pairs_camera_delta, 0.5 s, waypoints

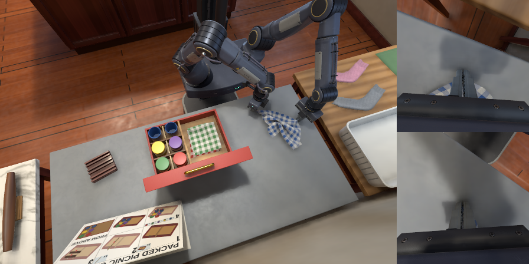R 286 -119 1036, 2 38 93, 59 -75 29, 2. L 511 -67 1010, 1 38 93, 54 77 -33, 2. Base. Camera 1730, -2 -38 -93

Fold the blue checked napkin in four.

R: position x=+0 y=+0 z=+2 rotation rx=+0.2 ry=-0.1 rz=+0.1 grip=-2 | L: position x=+0 y=+1 z=+2 rotation rx=+0.2 ry=+0.3 rz=+0.3 grip=-2 | base forward=+0 left=-1 turn_left=+0.0
